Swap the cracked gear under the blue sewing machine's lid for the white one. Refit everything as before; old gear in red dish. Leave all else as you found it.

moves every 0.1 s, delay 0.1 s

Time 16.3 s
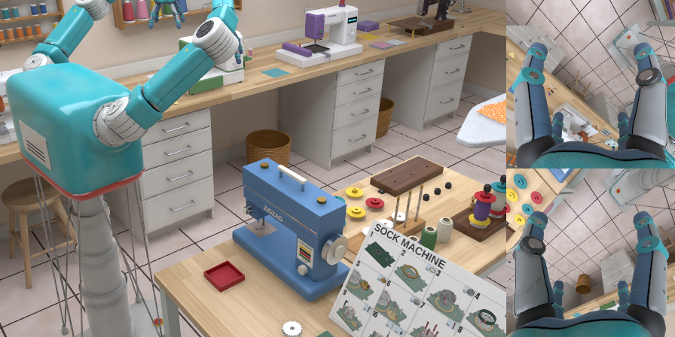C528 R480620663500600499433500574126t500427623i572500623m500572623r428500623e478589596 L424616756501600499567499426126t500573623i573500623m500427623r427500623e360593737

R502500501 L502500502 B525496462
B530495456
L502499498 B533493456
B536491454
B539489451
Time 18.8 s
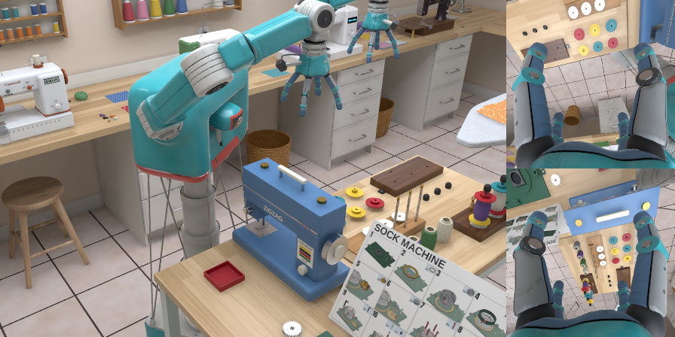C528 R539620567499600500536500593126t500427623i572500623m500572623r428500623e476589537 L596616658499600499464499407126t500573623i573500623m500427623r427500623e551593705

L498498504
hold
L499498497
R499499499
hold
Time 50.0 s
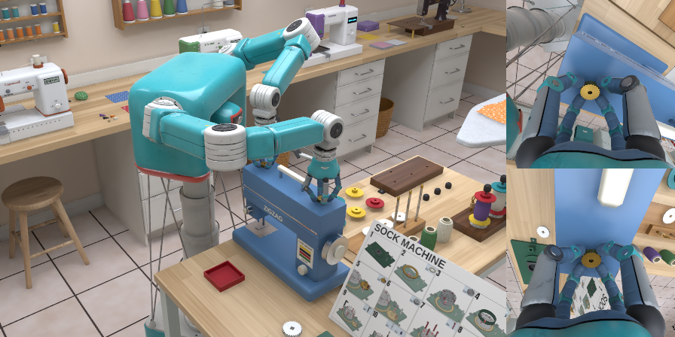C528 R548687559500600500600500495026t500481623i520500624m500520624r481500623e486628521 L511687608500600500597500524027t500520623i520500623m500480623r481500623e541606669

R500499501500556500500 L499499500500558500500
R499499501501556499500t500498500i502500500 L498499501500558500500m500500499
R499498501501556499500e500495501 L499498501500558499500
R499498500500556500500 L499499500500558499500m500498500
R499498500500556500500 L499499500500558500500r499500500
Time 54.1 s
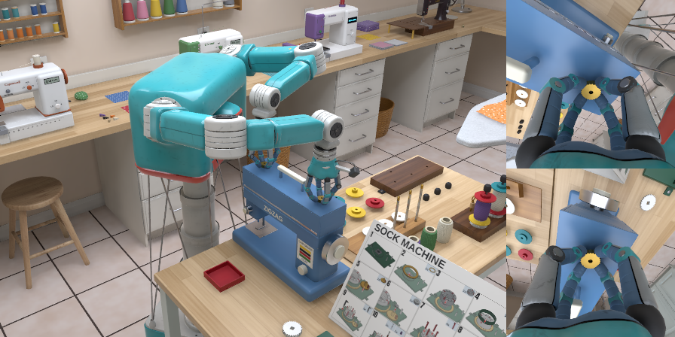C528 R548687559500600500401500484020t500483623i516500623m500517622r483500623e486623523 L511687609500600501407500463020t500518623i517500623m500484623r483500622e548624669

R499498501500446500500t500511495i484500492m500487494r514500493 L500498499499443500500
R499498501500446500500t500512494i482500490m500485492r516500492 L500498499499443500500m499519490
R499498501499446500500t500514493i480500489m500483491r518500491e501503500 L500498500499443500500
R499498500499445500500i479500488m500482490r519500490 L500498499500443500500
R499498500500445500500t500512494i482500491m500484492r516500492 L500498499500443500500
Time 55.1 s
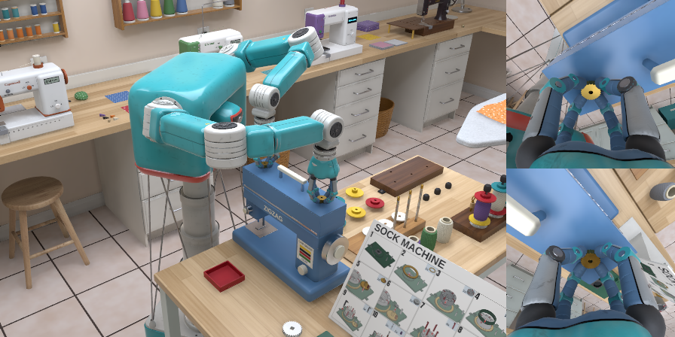C528 R548687559500600500561500420020t500484623i516500623m500517622r483500623e486627521 L511687609500600500582500443019t500517623i517500623m500484623r484500622e544613669

R499499500499445500500t500512494i482500490m500484492r516500492 L501498500499443500500i481499490m498519490r518499490
R499499500500445501500t500514493i480500489m500483491r518500491 L501498500499443500500i481499490m498519490r518499490
R499499500500446501500i479500489m500482491r519500490 L501498501500442500500i481499490m498519489r518499490
R500498500499450500500 L501498501500446500500i481499490m498519489r518499490
R499496501499468500500 L500497500500467499500i481499490m498519489r518499490
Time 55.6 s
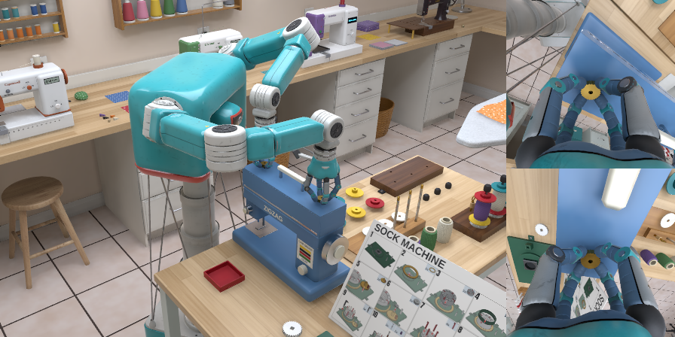C528 R548687559500600500598500519020t500484623i516500623m500517622r483500623e486629521 L511686608499600500584501554019t500517623i517500623m500484623r484500622e540605669

R499495501500488500500 L500495501500488499500i481499490m498519490r518499490
Rt500512494i482500491m500485492r516500492 L500496501500498500500i481499490m498519490r518499490
Rt500510495i485500493m500488494r513500494 Li481499490m497519490r518499490
R500498500 Li481498490m497519490r518498491
Li481498490m497519490r518498491
L500498501i481498490m497519490r518498491
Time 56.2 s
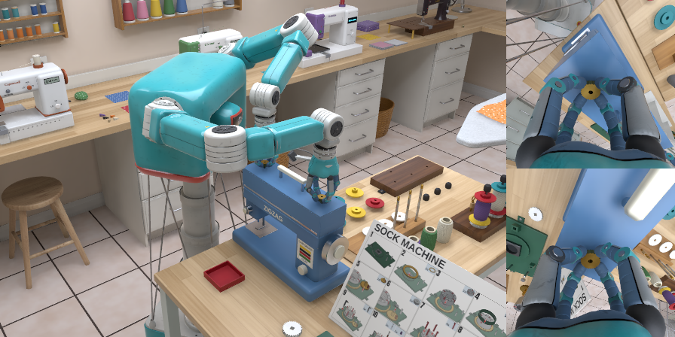C528 R548686559500600500593500538020t500484623i516500624m500517622r483500623e486629521 L511685608500600500572500570019t500517623i517500623m500484623r484500622e539603669

R499494501 L500494501i481498490m497519490r518498490
R499489501500503500500 L500489500500503500500i481498490m497519490r518498490
R499488502500520500500 L502486497500518500500i481498490m497519490r518498490
R498489502500537500500e498489501 L504486494501534500500i481498490m497519490r518498490
R497492502500545500500 L505491491501542500500i481498490m497519490r518498490
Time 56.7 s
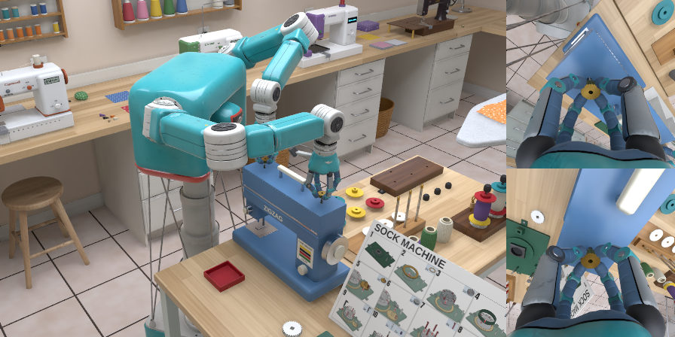C528 R548683559500600500597500526020t500484623i516500624m500517622r483500623e486628521 L512682608500600500580500561019t500517623i517500623m500484623r484500622e539602669

R497494503500547500500t500511495i484500492m500486494r515500493 L506498490500543500500i481498490m497519490r518498490
R497496504501547500500t500512494i482500490m500484492r516500492 L506508491500539500500i481498490m497519490r518498490
R497496504501547499500t500514493i480500489m500483491r518500490 L505515492500533499500i481498490m497519489r518498490
R496497504500547500500i479500488m500482490r519500490 L503516495500519499500t499486493i481498491m497519490r518498490
R495497504500547500500 L500512499500507500500t499486493i481498491m497519490r518498490
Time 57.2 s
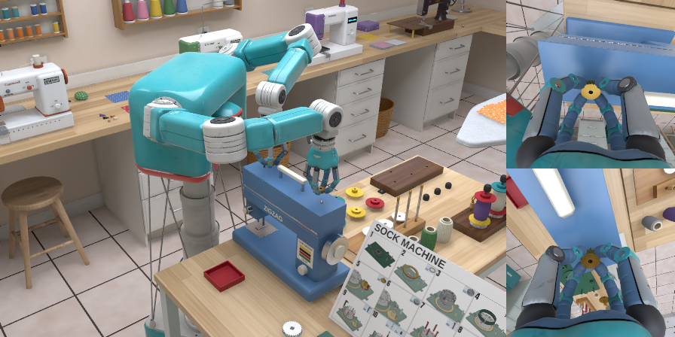C528 R547680561500600500582500443020t500484623i516500623m500517622r483500623e486624522 L515684603500600500600500492019t500517623i517500623m500484623r484500622e542611667

R495499506500546500500e499494501 L499506501t499486493i481498490m497519490r518498490
R494502507501546500500e499494501 Lt499486493i481498490m497519490r518498490
R494508508501546500500e500497501 L499499500t499486493i481498490m497519490r518498490
R494514507500542500500 Lt499486493i481498490m497519490r518498490
R496515504500525500500 Lt499486493i481498490m497519490r518498490
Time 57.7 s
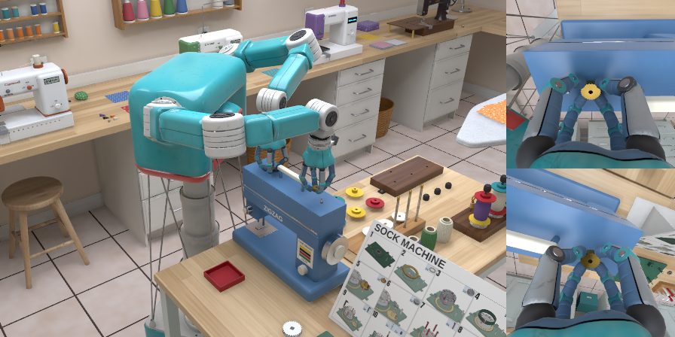C528 R545681564500600500518500402020t500484623i516500623m500517622r483500623e485622522 L516688603500600500599500486019t500517623i517500623m500484623r484500622e542613666

R498512502t500512494i482499491m500485493r516499492 Lt499486493i481498490m497519490r518498490
R499507500t500510495i485499492m500488494r513499493 Lt499486493i481498490m497519490r518498490
Lt499486493i481498490m497519490r518498490
Ri485499492r514499493 Lt499486493i481498490m496519490r518498490
Lt499486493i481498490m496519490r518498490
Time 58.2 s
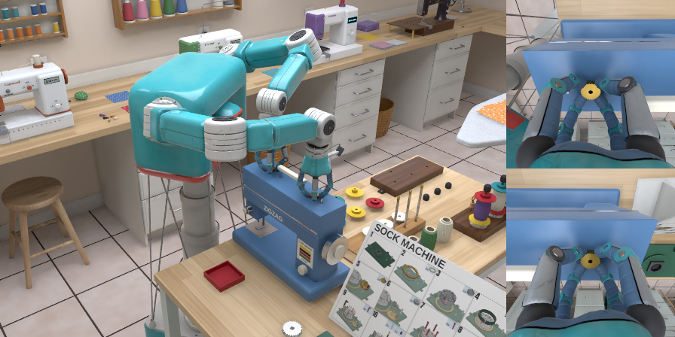C528 R544688565500600500487500401020t500484623i516500623m500517622r483500623e486624522 L516688602500600500599500486019t500517623i517500623m500484623r484500622e542613666

Rt500508497i489499495m500490496r511499496 Lt499489495i486498493m497515493r514498493
Rt500503499i496500499m500497499r504500499 Lt500496498i495499498m499505498r505499498
R499497501t500499500i501500500m500501500r499500500 L499498501t500501500i501500500m500499500r499500500
R499497501500501500500t500498500i502500500m500502500r498500500 Lt500502500i502500500m500498500r498500500
R499497500t500497499i503500499m500503499r497500499 L499497500t500503500i503500500m500497500r497500500
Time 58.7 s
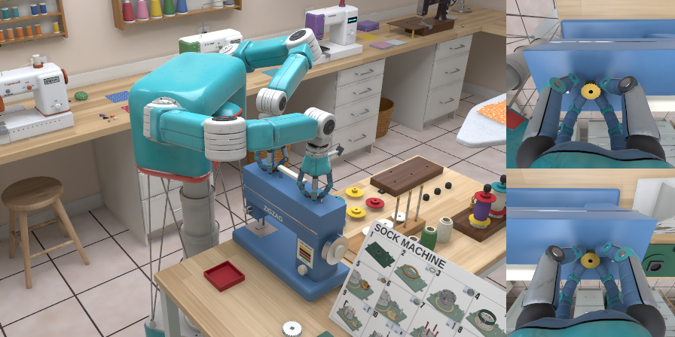C528 R544688565500600500487500401023t500482624i518500624m500518623r481500623e486624522 L516687603500600500599500486023t500519623i519500624m500483623r482500623e542613666

R499491500t500496499i504500499m500504499r496500499 L499491500t500504500i504500500m500496500r496500500
R499483501t500491500i510500500m500509500r491500500 L500483502t500508500i508500500m500491500r492500500
R498475502t500492500i509500500r493500501 L505476514t500506500r492500500
R496470505 L512473527
R489471515r498500500 L522475539m500497500
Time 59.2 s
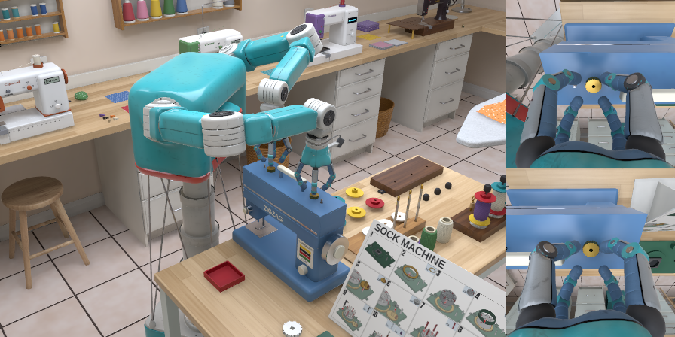C528 R544681565500600500486500401039t500474623i526500623m500526622r474500623e485621522 L517681605500600500599500486037t500526623i525500624m500476623r476500623e543610669

R481476525i501500500 L529479547
R475483532r499500500 L535485551
R472490535 L538491552
R477495529 L539494551
R484497520500500500500e503492506 L537495548
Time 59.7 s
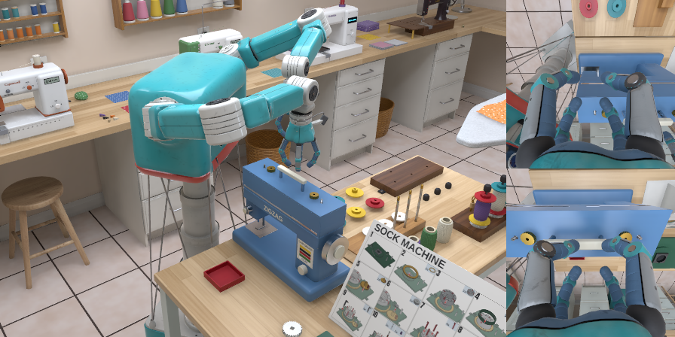C528 R532670580500600500486500401043t500472623i528500623m500528623r472500623e485614525 L536672632500600500599500486041t500527623i528500624m500473623r472500623e554604697

R491498510 L530496538
L520497526
L510498513
hold
R499499500
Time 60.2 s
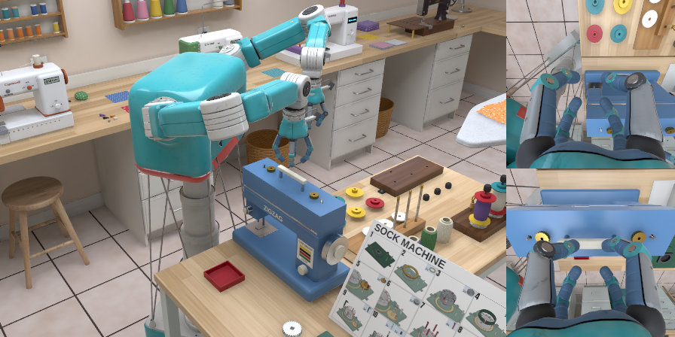C528 R530670584500600500486500401043t500472623i528500623m500528623r472500623e486612526 L548671647500600500599500486041t500527623i528500624m500473623r472500623e556606718

hold
hold
hold
R499513500
R499527500500499500500
R499529500
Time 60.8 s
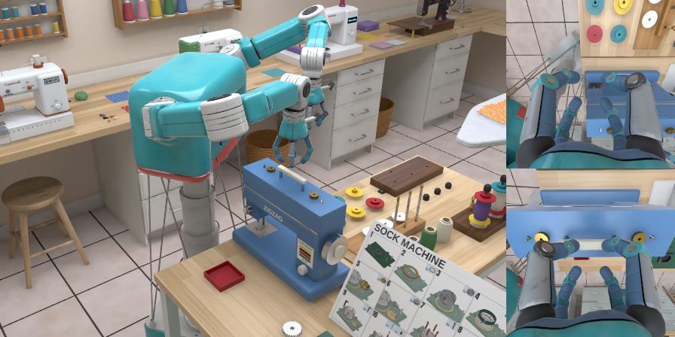C528 R529672584500600500486500401043t500472623i528500623m500528623r472500623e486613526 L548671647500600500599500486041t500527623i528500624m500473623r472500623e556606718

R499522500
R499512501
hold
hold
hold
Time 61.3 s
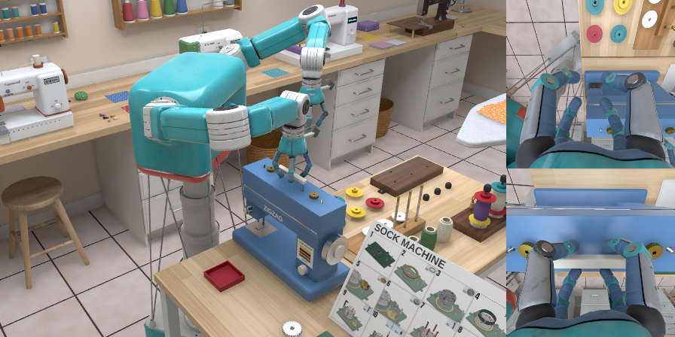C528 R529683584500600500487500401043t500472623i528500623m500528623r472500623e488618525 L548671647500600500599500486041t500527623i528500624m500473623r472500623e556606718

Rt500505500i495500500m500496500r505500500
hold
Rt500505500i495500500r505500500
Rt500505500i495500500m500496500r505500500
Rt500505500i495500500m500496501r505500500
Rt500505500i495500500r505500500
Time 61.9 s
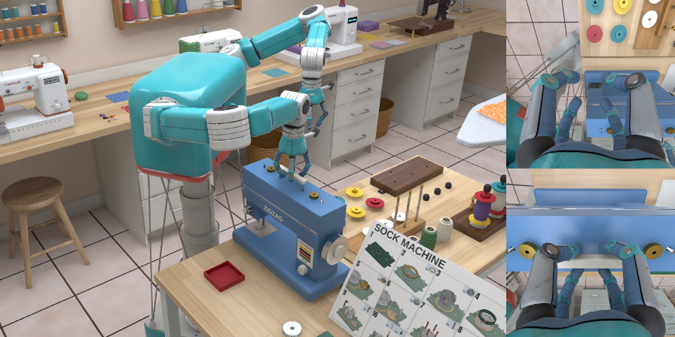C528 R529683584500600500487500401032t500479623i522500623m500524623r478500623e488618525 L548671647500600500599500486041t500527623i528500624m500473623r472500623e556606718

Rt500501500i495500500m500496500r501500500
Rt500499500i499500500m500494500
Rt500507497i490500496m500490496r511500496
Rt500520490i474500484m500474485r528500484
Rt500530480i462500469m500463470r539500469
R499498500t500530478i460500465m500461466r540500465
R499492500i461500466m500462468r540500466
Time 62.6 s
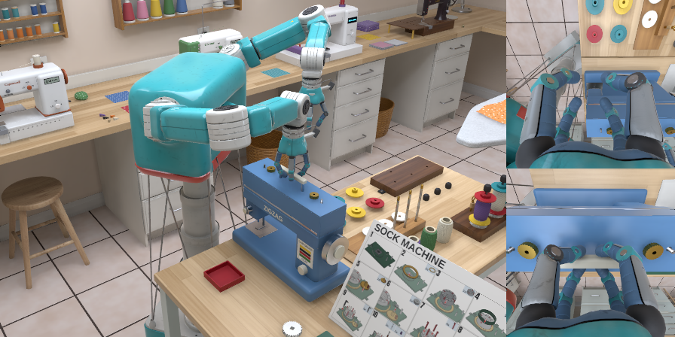C528 R529683584500600500487500401022t500483622i517500622m500518622r482500622e488618525 L548671647500600500599500486041t500527623i528500624m500473623r472500623e556606718

R499481500i462500467r539500467
R499469501
R499457501
R498454501
R498458501e493481504
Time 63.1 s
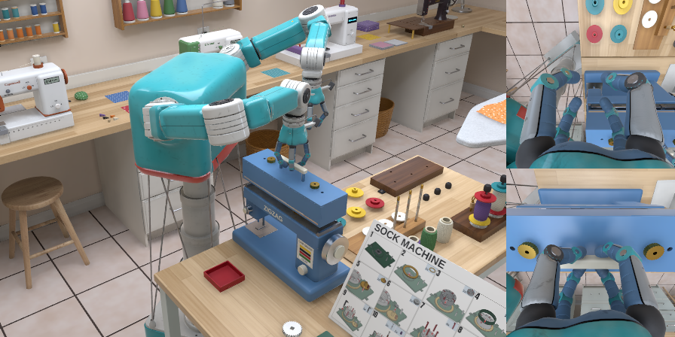C528 R529672584500600500487500401021t500483622i517500622m500518622r482500622e486614526 L548671647500600500599500486041t500527623i528500624m500473623r472500623e556606718

R493468495e489485499
R484480486e480492489 L499498501
R472489476e468497480
R464494468e457501475
R460499464e450504474
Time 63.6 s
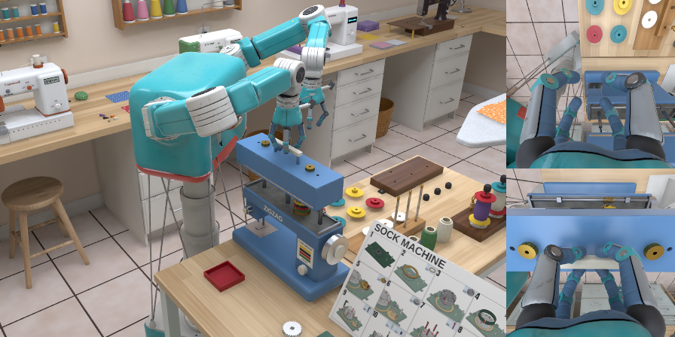C528 R523659578500600500487500401021t500483622i517500622m500518622r482500622e476608522 L549671647500600500599500486041t500527623i528500624m500473623r472500623e556606718

R460505464e447506477
R462514466500499500500
R466525470
R470533473
R474538477
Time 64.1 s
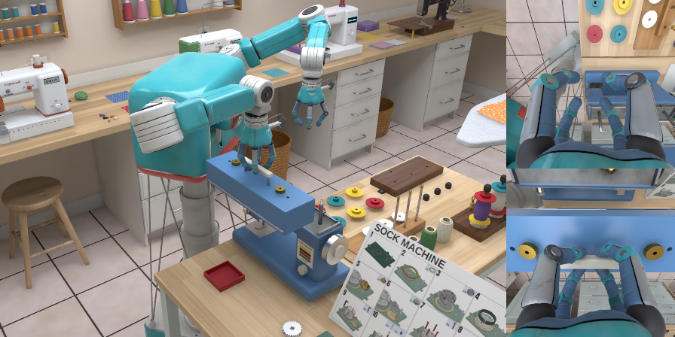C528 R502666559500600500488500401021t500483622i517500622m500518622r482500622e448612510 L548671647500600500599500486041t500527623i528500624m500473623r472500623e556606718

R476541478
R476541478
R480531482499499500500
R487516490
R494506496500500500500
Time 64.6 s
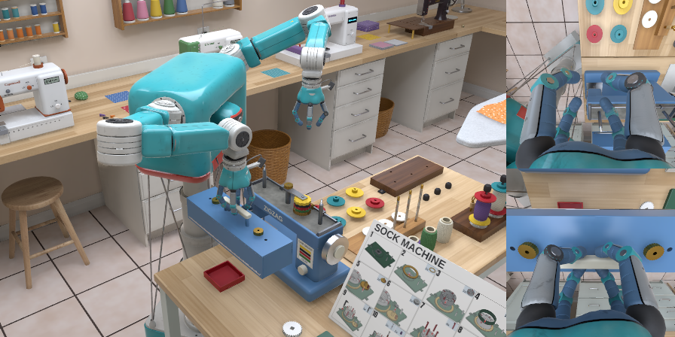C528 R489688547500600500489500401021t500483622i517500622m500518622r482500622e430619509 L548671647500600500599500486041t500527623i528500624m500473623r472500623e556606718

R496503497
R495503496e493508499
R494503496e492512498
R493504496e491510499
R494503496e493505501
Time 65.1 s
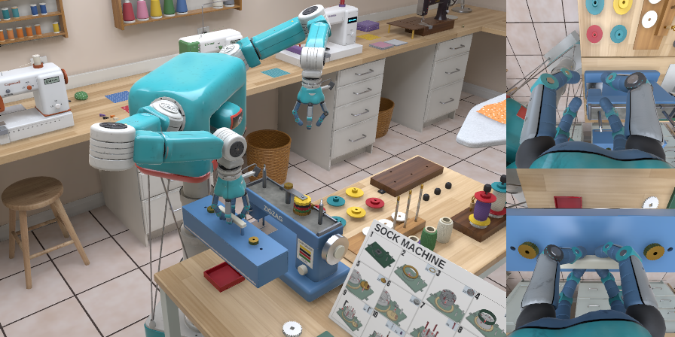C528 R487693545500600501489501401021t500483622i517500622m500518622r482500622e426622508 L548670647500600500599500486041t500527623i528500624m500473623r472500623e556606718

R494503497e494502502
R494503497e494501502
R494503496499499500500
R494503496
R491507495
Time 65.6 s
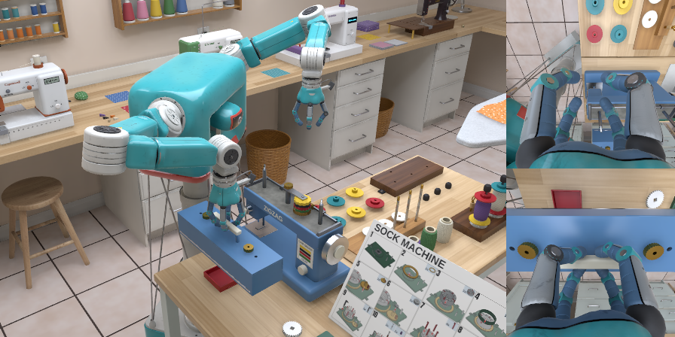C528 R483697542500600500489500401021t500483622i517500622m500518622r482500622e422624509 L548671647500600500599500486041t500527623i528500624m500473623r472500623e556606718

R487512493i462499467r539499467
R484514492i462499467r539499467
R483514492i462499467r539499467
R483516493i462499467r539499467e496485508
R483517495i462499467r539499467e502484508
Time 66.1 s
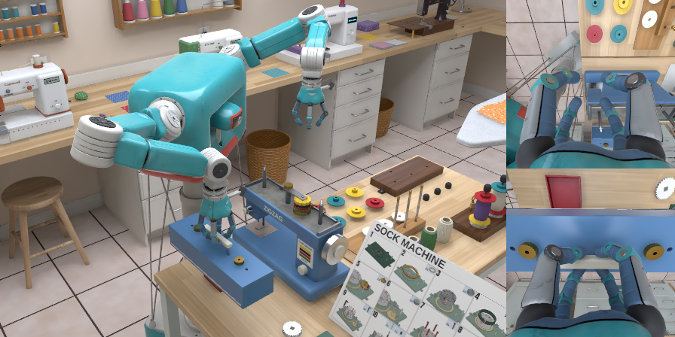C528 R477705538500600500489500401021t500483622i517500622m500518622r482500622e417619512 L548671647500600500599500486041t500527623i528500624m500473623r472500623e556606718

R480522496i462499467r539499467e507481508
R477525497500499500500i462499467r539499467e510483507
R478523500i462499467r539499467e511488504
R484517504i462498467r539499467e512496501
R488514507i462498467r539498467e511502499
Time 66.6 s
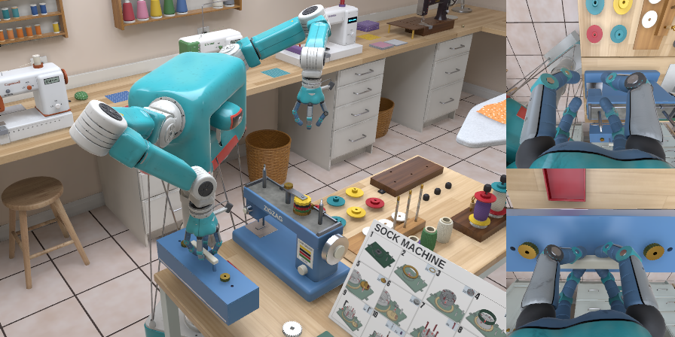C528 R467716536500600500489500401021t500483622i517500622m500518622r482500622e419613514 L548670647500600500599500486041t500527623i528500624m500473623r472500623e556606718

R488514507i462498467r539498467e505509497
R489514506i462498467r539498467e506507497
R488515507500499500500i462498467r539498467e517502499
R489516510i462498467m499462469r539498467e526502499
R490517512i462498467m499462469r539498467e537502500
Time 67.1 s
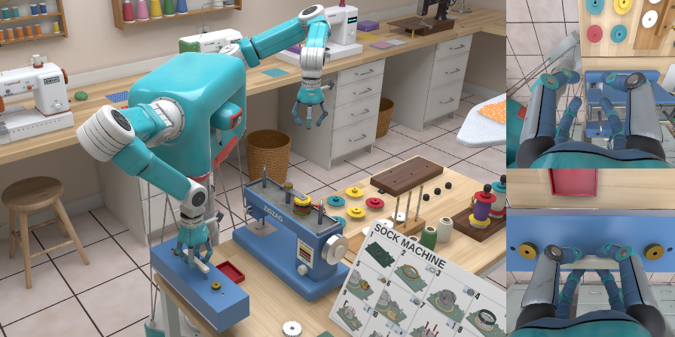C528 R462724539501600500489500401021t500483622i517500622m500518622r482500622e424615512 L548671647500600500599500486041t500527623i528500624m500473623r472500623e556606718

R491517511i462498467m499462469r539498467e554499506
R494511508i462498467m499462469r539498467e554493510
R497503504501500500500i462498467m499462469r539498467e542492513
R498499501i462498467m499462469r539498467e523495509
Ri462498467m499462469r539498467e506499503
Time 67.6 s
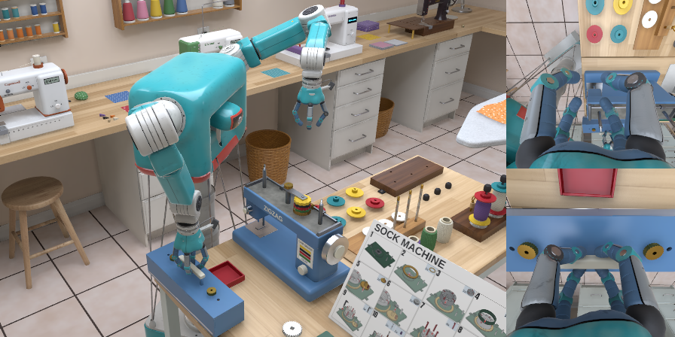C528 R458733543500600500490500401021t500483622i517500622m500518622r482500622e449614515 L548671647500600500599500486041t500527623i528500624m500473623r472500623e556606718

Ri462498467m499462469r539498467
Ri462498467m499462469r539498467
R501495499i462498467m499462469r539498467
R506491494i462498467m499462469r539498467e500490505
R511488488i462498467m499462469r539498467e501485508
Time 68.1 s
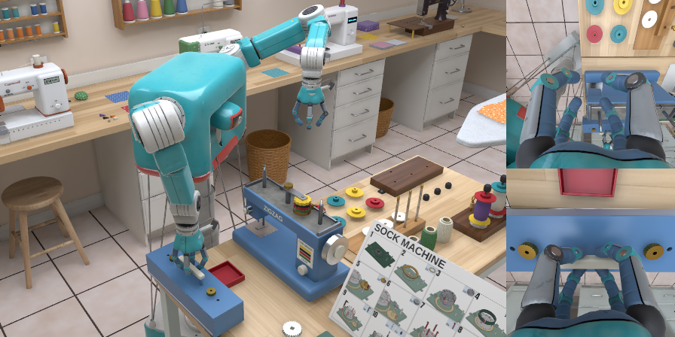C528 R458734543500600500490500401021t500483622i517500622m500518622r482500622e450613516 L548671647500600500599500486041t500527623i528500624m500473623r472500623e556606718

R515489483i462498467m499462469r539498467e502486508
R518492480500501500500i462498467m499462469r539498467e506490508
R519495479i462498467m499462469r539498467e512493509
R519496479i462498467m499462469r539498467e516495510
R518498480499500500500i462498467m499462469r539498467e516498508
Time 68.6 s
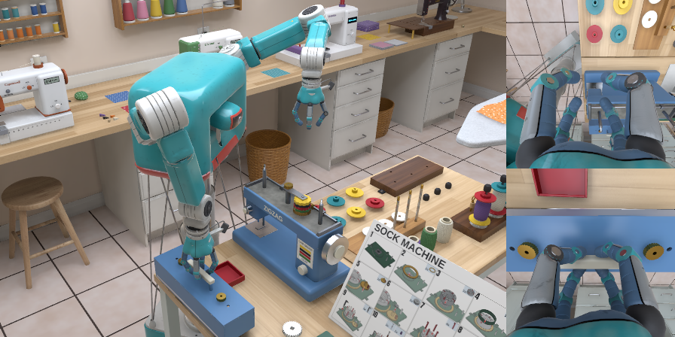C528 R465731535500600501489501401021t500483622i517500622m500518622r482500622e453607520 L548670647500600500599500486041t500527623i528500624m500473623r472500623e556606718

R517499481i462498467m499462469r539498467e510502504
R513502485i462498467m499462469r539498467e506506500
R508503491i462498467m499462469r539498467e503509498
R503503496500501500500i462498467m499462469r539498467e498507496
R500501499i462498467m499463469r539498467e494507495
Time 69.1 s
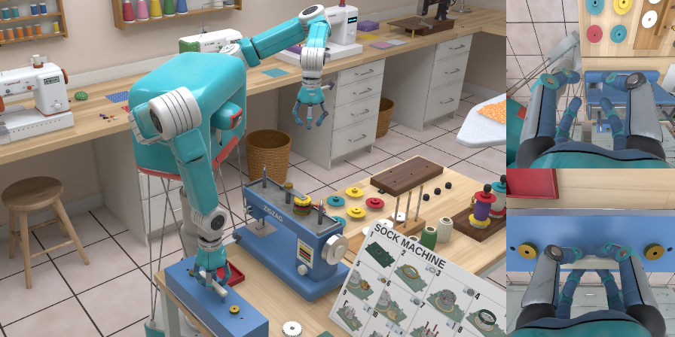C528 R474732525500600500489500401021t500483622i517500622m500518622r482500622e459608521 L548671647500600500599500486041t500527623i528500624m500473623r472500623e556606718

R499499500i462498467m499463469r539498466
Ri462498467m499463469r539498466
Ri462498467m499463469r539498466
Ri462498468m499463470r539498467
Ri462498468m499463470r539498467
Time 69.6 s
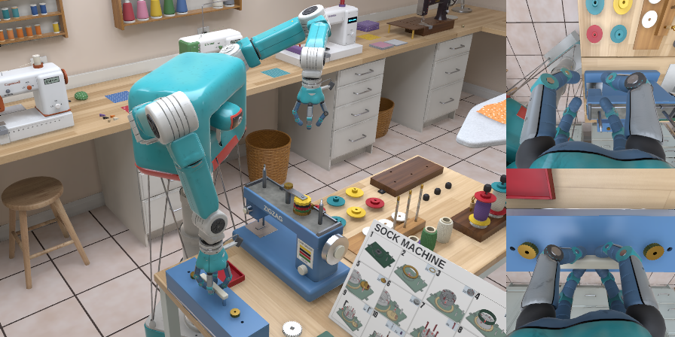C528 R475734524500600500488500401021t500483622i517500622m500518622r482500622e457610520 L548671647500600500599500486041t500527623i528500624m500473623r472500623e556606718

R499497501i462498467m499463469r539498466
R499497502i462498467m499463469r539498466
Ri462498468m499463470r539498467
Ri462498468m499463470r539498467
Ri462498468m499463470r539498467
Ri462498468m499463470r539498467
Rt500527481i463498470m499464472r538498469
Rt500514492i479498488m499480489r521498488
R499493501t500499500i499500500m500499500r501500500e493497499
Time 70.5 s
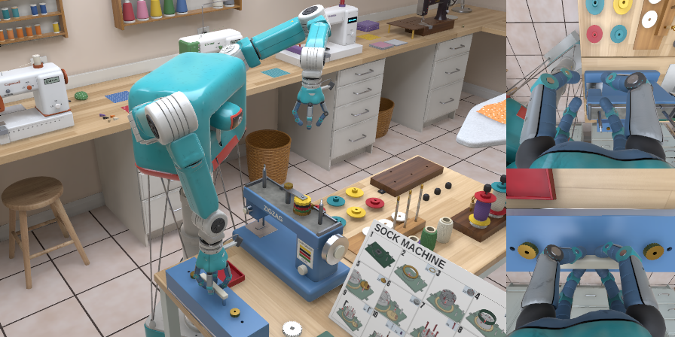C528 R474734524500600500488500401021t500483622i517500622m500518622r482500622e457610520 L548671647500600500599500486041t500527623i528500624m500473623r472500623e556606718

R499491501t500499500i501500500m500501500r499500500e489496498
Rt500498500i502500500m500502500r498500500e490498497
R499490500t500498499i502500499m500502499r497500499e485497496
R499482499t500494499i507500499m500506499r494500499e474494495
R498475499500505500500t500493500m500506500r494500500e461493494
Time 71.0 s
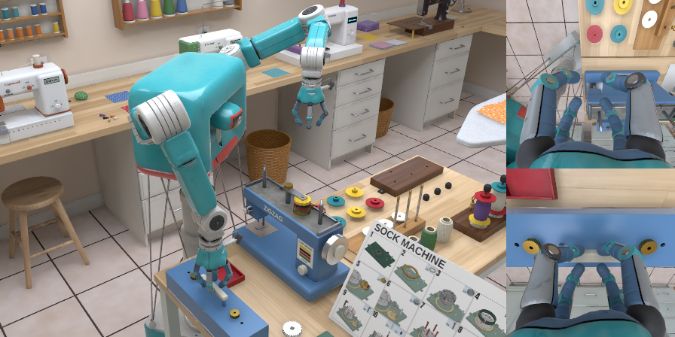C528 R475731524500600500488500401028t500480622i520500623m500521623r479500623e452609518 L548670647500600500599500486041t500527623i528500624m500473623r472500623e556606718

R495471500500512500500t500495501i506500501e450495493
R493469501500516500500
R492469501500518500500t500499501
R491468501500518500500
R489467500500519500500
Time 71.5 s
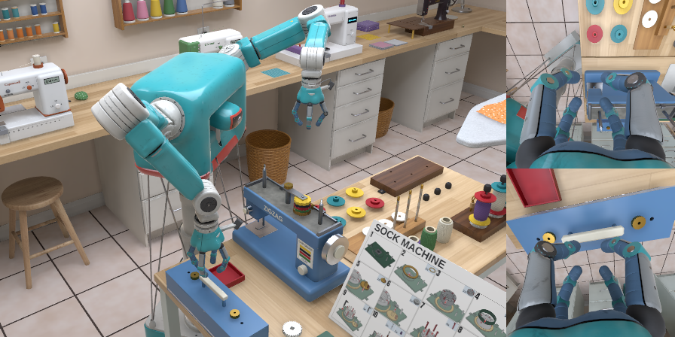C528 R472716524500600500467500406040t500473623i527500623m500527623r473500623e430604518 L548670647500600500599500486041t500527623i528500624m500473623r472500623e556606718

R487465500499521500500
R481458500499525500500
R478454500500528500500
R481459500500525500500e464481534
R485467501500521500500e455500520
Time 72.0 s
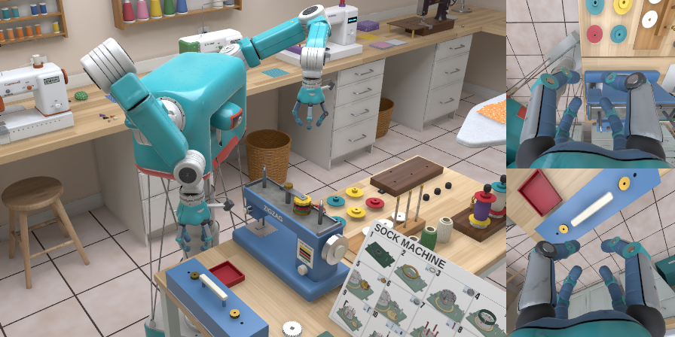C528 R464696525500600500430500429041t500473623i527500623m500527623r473500623e421584537 L548671647500600500599500486041t500527623i528500624m500473623r472500623e556606718

R486471500501519500500e449513511
R488468501501519500500e448522507
R492464503500520500500e452528504
R498464505500522500500e464530498
R514470509500524500500e487527482
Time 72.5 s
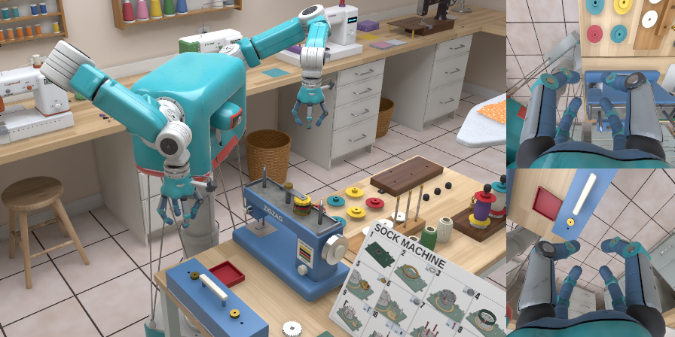C528 R457678526500600500408500461041t500473623i527500623m500527623r473500623e395591544 L548670647500600500599500486041t500527623i528500624m500473623r472500623e556606718

R531478514500526500500e510523465
R543487520500529500500e531518455
R547493523501531500500e545519451
R544498525501530500500
R540500525500528500500
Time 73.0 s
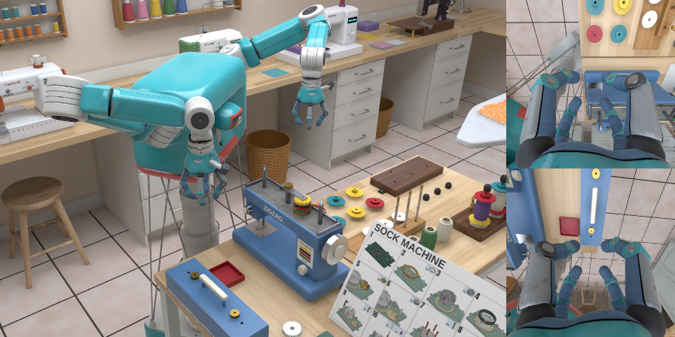C528 R474668534500600500401500510041t500473623i527500623m500527623r473500623e402604526 L548670647500600500599500486041t500527623i528500624m500473623r472500623e556606718

R539501526501528499500
R539502529501529499500e572550469
R540503534500530500500
R540503538500531500500
R538504540501532500500
